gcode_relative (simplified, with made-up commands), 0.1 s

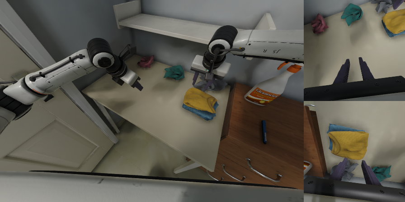R 563 -232 942, 31 -17 -93, 49 87 0, 53. L 532 100 942, 43 -24 -87, -60 -80 -8, 34. Base. Head 3 52. Camera 145 4 1308, 62 3 -78, 5 -100 0

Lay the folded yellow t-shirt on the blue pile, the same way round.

T1 G91 G1 X4.2 Y1.3 Z-0.7 A-0.4 B-0.9 C0.0 S49.4
T2 G91 G1 X-0.9 Y-20.7 Z0.8 A-1.0 B-1.0 C1.0 S35.6
